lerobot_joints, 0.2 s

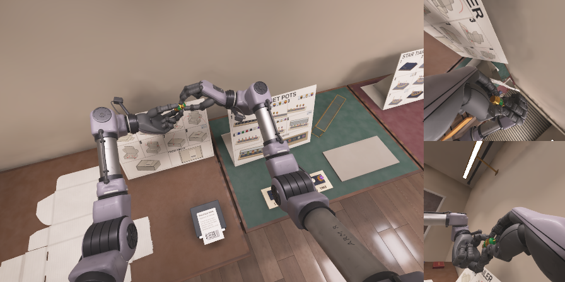R joints 42 7 62 103 -73 -57, 658 -61 378, 7 92 -39, 42 33 85, 11, tips 16 34 124, 22 61 125, 5 59 125, -12 43 56, -28 40 51. L joints 47 -6 59 70 -86 98, 659 -32 368, -2 -92 38, -17 38 91, 14, tips 15 -32 124, 22 -62 125, 5 -60 125, -12 -40 58, -27 -38 53. Torso joints 581. Base. Head -17 60. Camera 223 -20 877, 47 -15 -87, -30 -96 0
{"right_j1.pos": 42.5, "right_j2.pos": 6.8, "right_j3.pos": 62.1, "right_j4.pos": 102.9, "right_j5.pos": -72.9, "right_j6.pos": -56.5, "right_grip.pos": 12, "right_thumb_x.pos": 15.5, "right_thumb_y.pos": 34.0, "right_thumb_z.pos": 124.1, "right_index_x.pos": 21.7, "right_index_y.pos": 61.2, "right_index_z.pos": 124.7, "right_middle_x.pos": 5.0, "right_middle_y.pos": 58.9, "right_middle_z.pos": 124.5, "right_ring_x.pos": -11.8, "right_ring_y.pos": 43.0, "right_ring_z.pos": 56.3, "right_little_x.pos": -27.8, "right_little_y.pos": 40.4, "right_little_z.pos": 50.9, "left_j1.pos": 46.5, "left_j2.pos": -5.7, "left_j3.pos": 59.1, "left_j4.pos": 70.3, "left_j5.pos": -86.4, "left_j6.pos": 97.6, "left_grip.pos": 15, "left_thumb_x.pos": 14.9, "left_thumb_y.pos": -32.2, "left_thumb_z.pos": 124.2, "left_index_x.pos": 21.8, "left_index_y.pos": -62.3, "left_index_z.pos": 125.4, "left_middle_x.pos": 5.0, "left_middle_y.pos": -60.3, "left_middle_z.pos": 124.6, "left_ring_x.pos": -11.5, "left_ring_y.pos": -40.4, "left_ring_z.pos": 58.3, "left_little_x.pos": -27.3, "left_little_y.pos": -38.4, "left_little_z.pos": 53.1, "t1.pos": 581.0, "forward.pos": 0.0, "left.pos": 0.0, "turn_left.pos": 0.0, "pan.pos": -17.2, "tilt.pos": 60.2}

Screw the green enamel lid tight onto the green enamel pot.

{"right_j1.pos": 37.4, "right_j2.pos": 5.8, "right_j3.pos": 72.8, "right_j4.pos": 94.2, "right_j5.pos": -65.7, "right_j6.pos": -39.3, "right_grip.pos": 0, "right_thumb_x.pos": 17.6, "right_thumb_y.pos": 51.3, "right_thumb_z.pos": 118.1, "right_index_x.pos": 20.7, "right_index_y.pos": 52.2, "right_index_z.pos": 121.6, "right_middle_x.pos": 5.0, "right_middle_y.pos": 52.0, "right_middle_z.pos": 121.4, "right_ring_x.pos": -11.6, "right_ring_y.pos": 43.0, "right_ring_z.pos": 56.2, "right_little_x.pos": -27.6, "right_little_y.pos": 40.5, "right_little_z.pos": 51.1, "left_j1.pos": 42.2, "left_j2.pos": -6.4, "left_j3.pos": 65.6, "left_j4.pos": 68.9, "left_j5.pos": -81.3, "left_j6.pos": 92.7, "left_grip.pos": 0, "left_thumb_x.pos": 15.9, "left_thumb_y.pos": -41.1, "left_thumb_z.pos": 121.2, "left_index_x.pos": 21.8, "left_index_y.pos": -57.3, "left_index_z.pos": 123.4, "left_middle_x.pos": 5.0, "left_middle_y.pos": -58.3, "left_middle_z.pos": 123.6, "left_ring_x.pos": -11.4, "left_ring_y.pos": -41.1, "left_ring_z.pos": 57.0, "left_little_x.pos": -27.2, "left_little_y.pos": -38.9, "left_little_z.pos": 51.7, "t1.pos": 581.0, "forward.pos": 0.0, "left.pos": 0.0, "turn_left.pos": 0.0, "pan.pos": -17.2, "tilt.pos": 60.2}
